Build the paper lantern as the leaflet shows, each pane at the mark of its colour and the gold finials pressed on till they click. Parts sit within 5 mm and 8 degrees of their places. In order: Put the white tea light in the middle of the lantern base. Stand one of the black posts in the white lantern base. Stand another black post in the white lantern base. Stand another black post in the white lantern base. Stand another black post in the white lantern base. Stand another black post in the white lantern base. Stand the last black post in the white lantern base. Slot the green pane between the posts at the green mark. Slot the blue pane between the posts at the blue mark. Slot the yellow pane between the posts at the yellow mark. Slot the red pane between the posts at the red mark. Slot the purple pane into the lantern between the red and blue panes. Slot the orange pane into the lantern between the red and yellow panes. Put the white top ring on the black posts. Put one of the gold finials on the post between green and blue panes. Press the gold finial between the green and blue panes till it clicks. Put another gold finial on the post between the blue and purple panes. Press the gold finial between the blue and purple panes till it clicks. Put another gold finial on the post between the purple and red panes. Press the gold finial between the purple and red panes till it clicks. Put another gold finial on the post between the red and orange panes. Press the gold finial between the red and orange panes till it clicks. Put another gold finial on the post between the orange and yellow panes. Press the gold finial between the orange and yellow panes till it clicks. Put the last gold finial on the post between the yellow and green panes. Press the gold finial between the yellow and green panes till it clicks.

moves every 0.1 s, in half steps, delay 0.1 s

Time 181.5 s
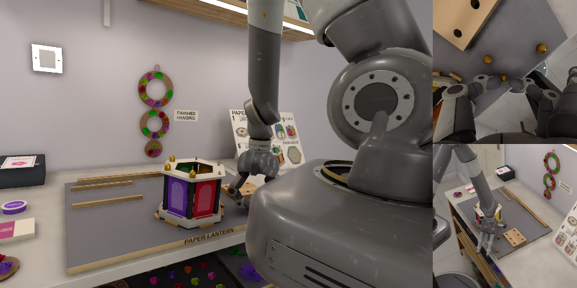C512 R534580413505600498594494467011t500482658i530625657m500516660r470624657e519420375

Rt500502500i500501500m500498500r500501500
Rt500501500i500499501m500497499r500500501
Rt500501499i500496504m500495498r500494505
Ri500493506m500496498r500492507
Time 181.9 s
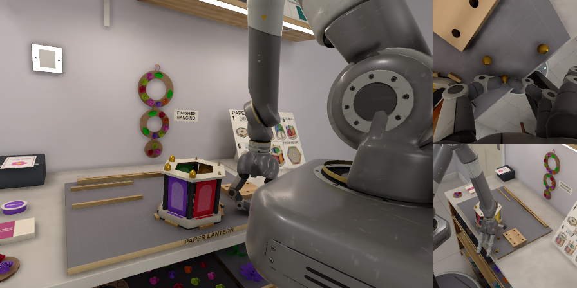C512 R534581413505600498594495467010t500482658i530623659m500515660r470625657e519421377

Rt500502499i500493505m500496499r500493506
Rt500503499i500494505m500496499r500497503
Ri500492506r500496503
Ri500492505r500495503
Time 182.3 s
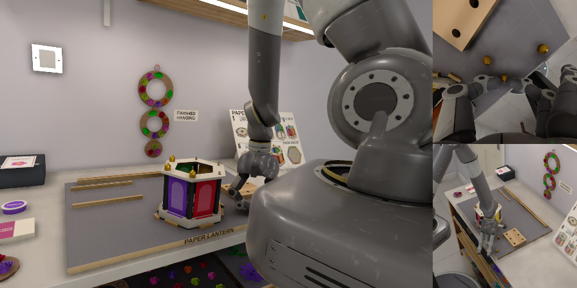C512 R534581413505600498594495467008t500482657i530615665m500514659r470614666e519421377

Ri500495504m500496498r500494504
Ri500499501r500494504
R498494499r500493504
R500484497
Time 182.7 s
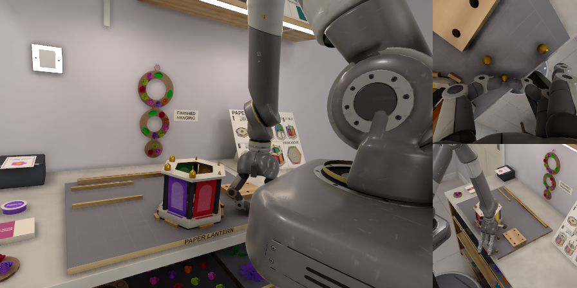C512 R534581413505600498594495467008t500482657i530607671m500513659r470608670e519421377

R496464492
R492442484t500504499m500495499r500495502
R488426476
R482418470m500495498r500495502e540450408
